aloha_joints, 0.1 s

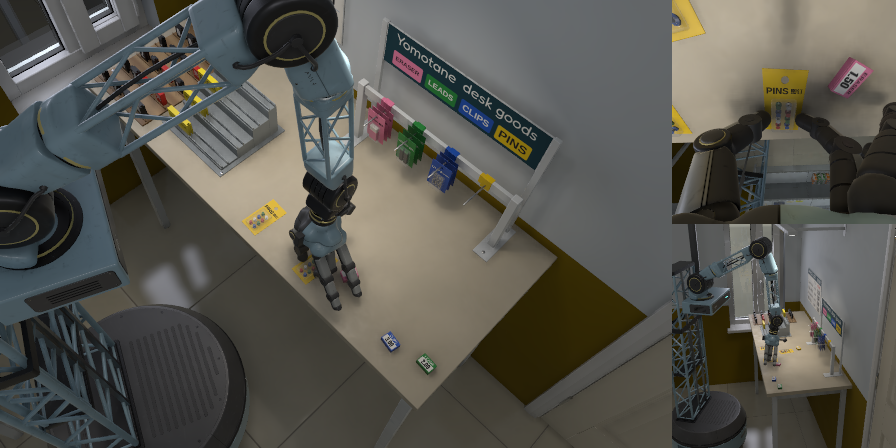R joints 7 55 3 120 -29 16 97, 529 -60 866, -17 -8 -98, 30 -96 3, 33, tips 0 -30 176, 30 124 157, 0 26 178, -30 124 157. Torso joints 705. Base. Camera 303 -620 2087, 23 45 -86, 92 -39 4
[0.117, 0.967, 0.050, 2.089, -0.507, 0.288, 1.690, 0.22, 0.000, -0.030, 0.176, 0.030, 0.124, 0.157, 0.000, 0.026, 0.178, -0.030, 0.124, 0.157, 0.705, 0.000, 0.000, 0.000]

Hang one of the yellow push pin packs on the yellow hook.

[0.108, 0.968, 0.043, 2.089, -0.507, 0.287, 1.695, 0.10, 0.000, -0.024, 0.176, 0.030, 0.125, 0.157, 0.000, 0.020, 0.178, -0.030, 0.125, 0.157, 0.705, 0.000, 0.000, 0.000]
